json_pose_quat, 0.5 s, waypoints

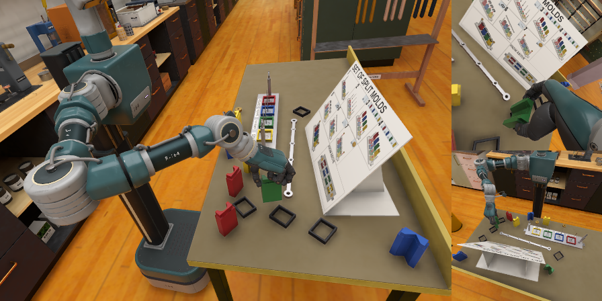R 575 -201 962, 0 0 -100, 96 30 0, 49, tips 15 14 125, 23 78 125, 6 78 125, -11 43 56, -22 42 51. Base. Camera 639 -692 1481, -27 73 -62, 96 23 -14
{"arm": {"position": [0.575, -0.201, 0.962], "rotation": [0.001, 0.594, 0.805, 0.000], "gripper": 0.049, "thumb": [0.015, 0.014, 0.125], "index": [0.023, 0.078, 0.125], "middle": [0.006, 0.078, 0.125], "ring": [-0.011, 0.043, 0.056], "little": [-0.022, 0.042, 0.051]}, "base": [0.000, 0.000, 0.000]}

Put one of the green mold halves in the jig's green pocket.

{"arm": {"position": [0.569, -0.003, 0.978], "rotation": [-0.001, 0.341, 0.940, 0.000], "gripper": 0.034, "thumb": [0.016, 0.036, 0.121], "index": [0.022, 0.066, 0.124], "middle": [0.006, 0.067, 0.123], "ring": [-0.010, 0.043, 0.056], "little": [-0.021, 0.042, 0.051]}}
